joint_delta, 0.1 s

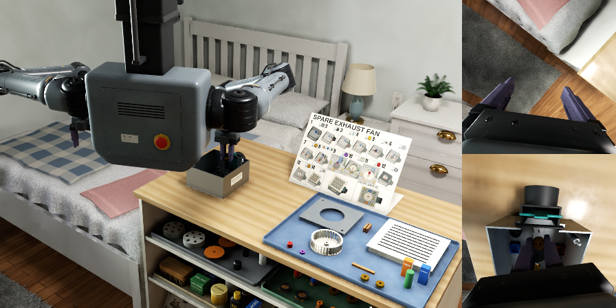R joints 92 18 -116 82 -66 6 -17, 525 -111 94, 0 0 -100, -14 -99 0, 22. L joints 104 83 -110 128 -84 -3 -46, 331 401 181, 1 0 -100, 0 -100 0, 94. Torso joints 490. Base. Camera -1273 -488 1004, 88 18 -44, 20 -98 2

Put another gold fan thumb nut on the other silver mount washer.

R469491489475525483489478 L500500500500501500500500 B500500500
